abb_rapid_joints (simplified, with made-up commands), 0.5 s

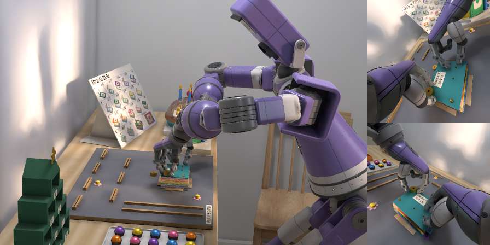R joints 112 41 -101 128 40 -56 92, 435 18 77, -10 33 -94, 95 31 1, 14, tips 15 33 124, 23 61 125, 6 62 125, -10 41 66. L joints 131 54 -118 122 63 -39 37, 475 111 75, -1 1 -100, -73 69 2, 23, tips 15 -27 124, 24 -66 125, 6 -66 125, -10 -40 66. Torso joints 384. Base. Camera 365 1854 763, 4 -96 -28, -100 -5 6
T_ROB_R: MoveAbsJ [112.0,40.6,-100.9,127.9,39.5,-55.7,91.6], v10, fine, tool0;
T_ROB_R: g_MoveTo 13.7;
T_ROB_R: Set_thumb [15.2,32.7,123.9];
T_ROB_R: Set_index [23.4,61.1,125.3];
T_ROB_R: Set_middle [6.2,61.6,125.0];
T_ROB_R: Set_ring [-9.8,40.5,66.1];
T_ROB_L: MoveAbsJ [130.9,53.5,-118.2,121.5,63.0,-38.7,37.5], v10, fine, tool0;
T_ROB_L: g_MoveTo 23.4;
T_ROB_L: Set_thumb [14.7,-27.4,124.3];
T_ROB_L: Set_index [24.2,-66.0,125.2];
T_ROB_L: Set_middle [6.3,-65.7,125.4];
T_ROB_L: Set_ring [-9.8,-39.8,66.2];
Set_torso [383.7];
Set_base [0.0,0.0,0.0];

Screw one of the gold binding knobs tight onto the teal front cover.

T_ROB_R: MoveAbsJ [111.8,40.4,-100.9,127.7,39.5,-55.7,91.6], v10, fine, tool0;
T_ROB_R: g_MoveTo 14.5;
T_ROB_R: Set_thumb [15.2,32.5,123.9];
T_ROB_R: Set_index [23.3,61.1,125.3];
T_ROB_R: Set_middle [6.2,63.5,126.1];
T_ROB_R: Set_ring [-9.8,40.8,65.7];
T_ROB_L: MoveAbsJ [116.3,48.0,-101.8,128.3,41.7,-76.0,87.2], v150, fine, tool0;
T_ROB_L: g_MoveTo 22.8;
T_ROB_L: Set_thumb [14.6,-27.5,124.3];
T_ROB_L: Set_index [24.2,-66.1,125.2];
T_ROB_L: Set_middle [6.3,-65.2,125.5];
T_ROB_L: Set_ring [-9.8,-39.8,65.9];
Set_base [-0.1,0.0,0.0];
